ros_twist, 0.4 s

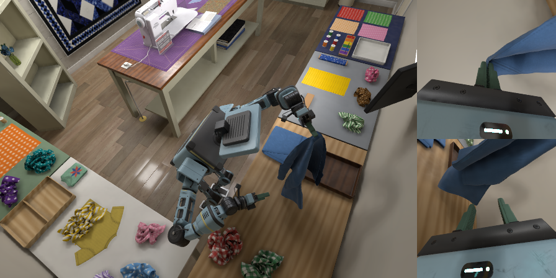R 485 -188 353, 64 72 -24, 28 7 96, 50. L 587 58 674, 74 -66 -14, 19 40 -90, 3. Base. Camera 532 -683 1576, -34 46 -82, 87 49 -8

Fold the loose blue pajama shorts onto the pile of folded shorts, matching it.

right_twist: {linear: {x: 0.000, y: 0.000, z: 0.000}, angular: {x: 0.00, y: 0.00, z: 0.00}}
right_gripper: {position: 0.050}
left_twist: {linear: {x: 0.000, y: 0.000, z: 0.000}, angular: {x: 0.00, y: 0.00, z: 0.00}}
left_gripper: {position: 0.000}
cmd_vel: {linear: {x: 0.000, y: 0.000}, angular: {z: 0.000}}
